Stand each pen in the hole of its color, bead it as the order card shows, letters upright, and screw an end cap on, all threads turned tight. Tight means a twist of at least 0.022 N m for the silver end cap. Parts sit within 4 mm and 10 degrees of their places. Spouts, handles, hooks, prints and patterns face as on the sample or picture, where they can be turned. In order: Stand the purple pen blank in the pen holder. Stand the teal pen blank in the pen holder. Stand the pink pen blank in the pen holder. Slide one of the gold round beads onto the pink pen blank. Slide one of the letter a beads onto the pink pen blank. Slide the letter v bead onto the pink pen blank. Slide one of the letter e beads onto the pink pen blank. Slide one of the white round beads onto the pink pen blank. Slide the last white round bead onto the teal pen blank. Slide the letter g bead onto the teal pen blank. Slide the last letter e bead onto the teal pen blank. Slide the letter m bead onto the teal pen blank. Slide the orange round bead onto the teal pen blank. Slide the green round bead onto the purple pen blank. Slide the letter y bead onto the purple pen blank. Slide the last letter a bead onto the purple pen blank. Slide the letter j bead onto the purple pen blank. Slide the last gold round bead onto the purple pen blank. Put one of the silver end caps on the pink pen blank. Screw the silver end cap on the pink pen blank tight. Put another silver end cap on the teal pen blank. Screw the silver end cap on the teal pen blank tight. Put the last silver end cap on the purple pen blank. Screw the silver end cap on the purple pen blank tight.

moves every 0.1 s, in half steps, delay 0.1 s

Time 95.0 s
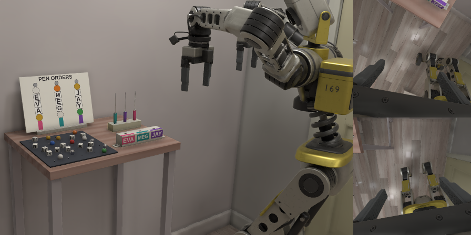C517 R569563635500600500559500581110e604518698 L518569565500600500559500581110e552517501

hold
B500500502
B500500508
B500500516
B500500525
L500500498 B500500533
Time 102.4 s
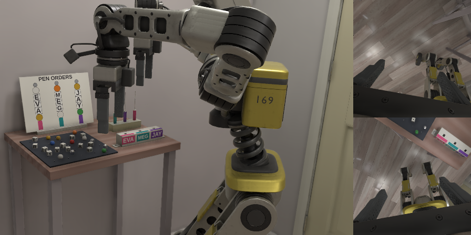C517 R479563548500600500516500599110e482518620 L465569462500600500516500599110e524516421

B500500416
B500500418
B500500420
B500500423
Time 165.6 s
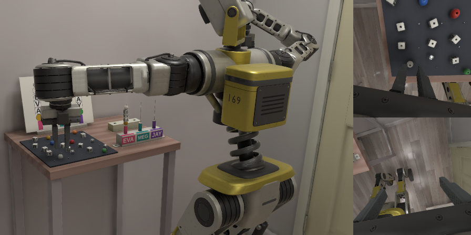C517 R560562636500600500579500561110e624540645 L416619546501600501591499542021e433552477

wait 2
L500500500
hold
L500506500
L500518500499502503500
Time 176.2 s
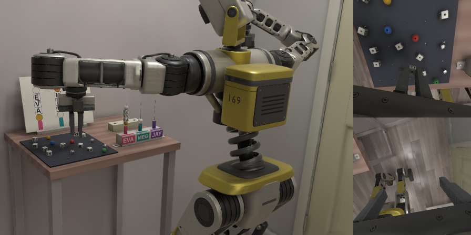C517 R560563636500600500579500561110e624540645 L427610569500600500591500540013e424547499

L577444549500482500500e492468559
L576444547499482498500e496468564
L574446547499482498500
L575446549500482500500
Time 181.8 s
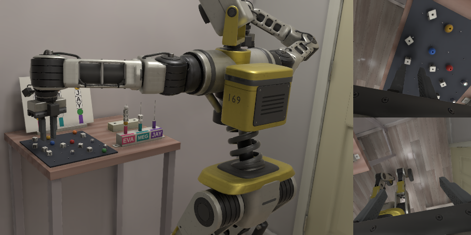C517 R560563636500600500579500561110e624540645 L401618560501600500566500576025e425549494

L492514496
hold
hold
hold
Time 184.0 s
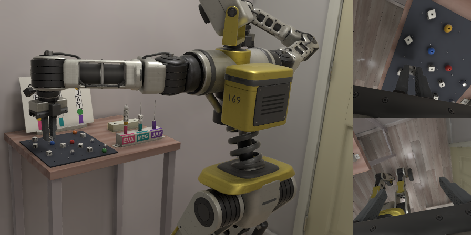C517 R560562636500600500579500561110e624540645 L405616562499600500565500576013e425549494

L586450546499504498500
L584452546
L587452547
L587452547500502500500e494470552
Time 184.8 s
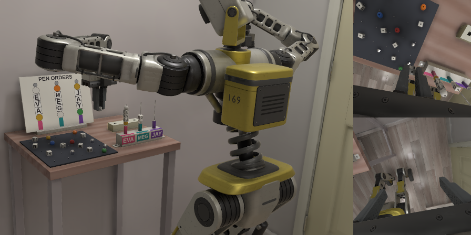C517 R560562636500600500579500561110e624540645 L441594582499600500568501574013e423539512

L589466549
L592474550500502500500e519468584
L587482547e523470579
L572490540502502499500e524480566
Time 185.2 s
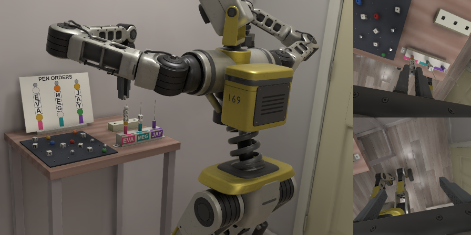C517 R560562636500600500579500561110e624540645 L461586592499600499569501572013e426533530

L549498528
L528500516
L513500506
L505500503
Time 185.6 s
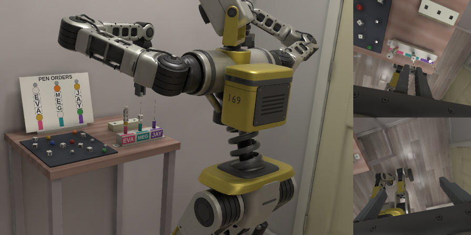C517 R560562636500600500579500561110e624540645 L472585599499600500570500572013e430530541

L500500500500502500500
hold
hold
L498516501
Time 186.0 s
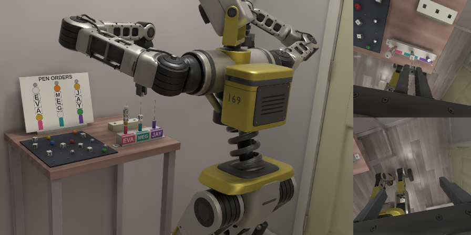C517 R560563636500600500579500561110e624540645 L473585599499600500570500571013e430530541

L498530501499500498500
L500532500
L500524500
L500526500
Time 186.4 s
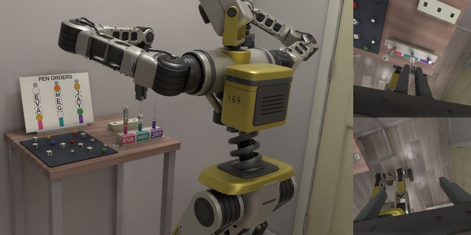C517 R560563636500600500579500561110e624540645 L472590599500600500570500571013e429532541

L500534500
L502542499
L502544499
L500534500
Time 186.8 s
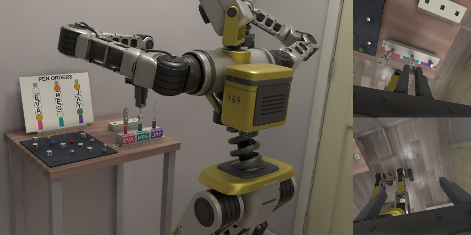C517 R560563636500600500579500561110e624540645 L473597599500600500570500571013e429536542

L500522500
L500510500
hold
hold
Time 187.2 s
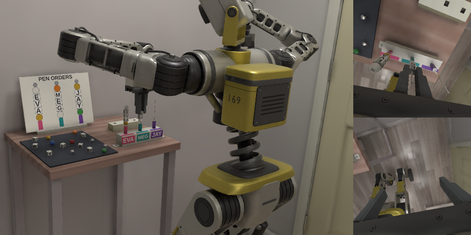C517 R560562636500600500579500561110e624540645 L473602599500600500570500571013e428539543

L500500500500500500512
hold
hold
hold
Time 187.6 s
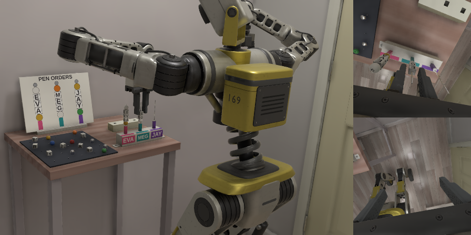C517 R560563636500600500579500561110e624540645 L473602599500600500570500571025e428539543

L500494500
L500474500e503480497
L497448499
L492424494
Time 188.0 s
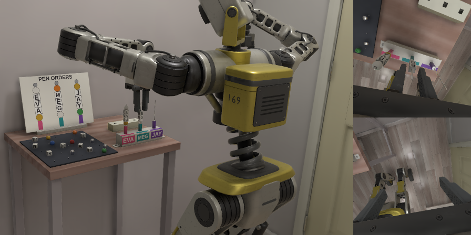C517 R560563636500600500579500561110e624540645 L473599599500600500570500571025e428537542

L480418483500498500500
L457444459500496500500
L434482439498494501500
L425512430498492501500e477516402
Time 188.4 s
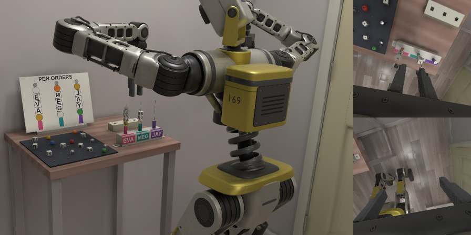C517 R560563636500600500579500561110e624540645 L466585593500600500569500572025e427531535

L425530432500492500500
L431544436500492500500
L437560441498492501500
L443572447498494501500
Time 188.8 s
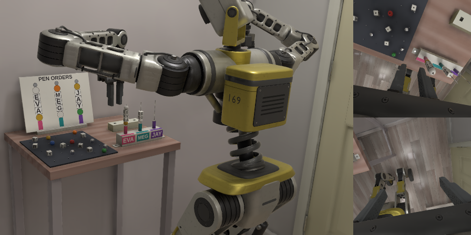C517 R560562636500600500579500561110e624540645 L451592579500600500565500576025e423537514

L447578452500494500500
L450582455500494500500
L453582459501494502500
L464572466501494502500
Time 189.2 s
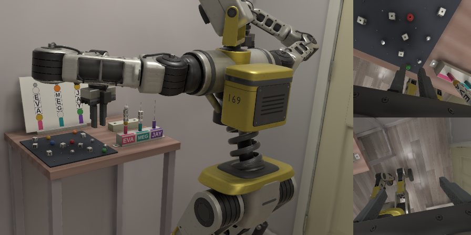C517 R560562636500600500579500561110e624540645 L439609568501600500561500579025e424546500

L473556475500494500500
L485536486
L494522496e502498499
hold
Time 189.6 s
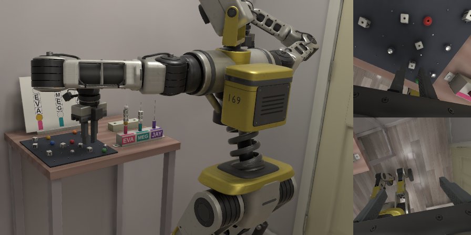C517 R560562636500600500579500561110e624540645 L434620564500600500559500581025e425550494

hold
L500500500
hold
L500502500
L500512500500498500500
L500524500
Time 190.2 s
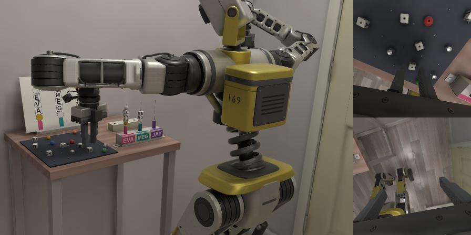C517 R560563636500600500579500561110e624540645 L434621564500600500559500581025e425550494

L500528500
L500524500
L500514500
L500506500
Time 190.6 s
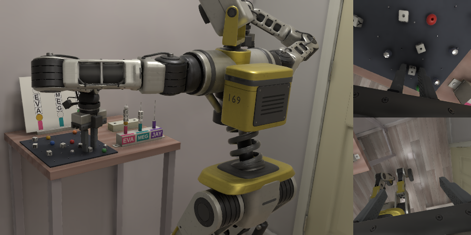C517 R560563636500600500579500561110e624540645 L434626564500600500558500581025e425551495

hold
L500500500500500500475
hold
hold
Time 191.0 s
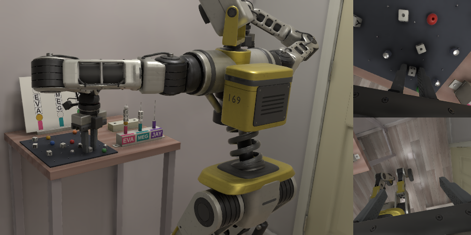C517 R560563636500600500579500561110e624540645 L434627564500600500558500581013e425551495

hold
L500494500
L501474502
L506450506
L523430518498502501500
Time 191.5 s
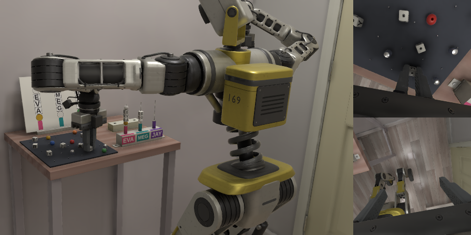C517 R560563636500600500579500561110e624540645 L434625564500600500558500581013e425551495

L538420534498506501500
L548418545500508500500
L553420548500508500500e492462559
L554424550500506500500e495454563
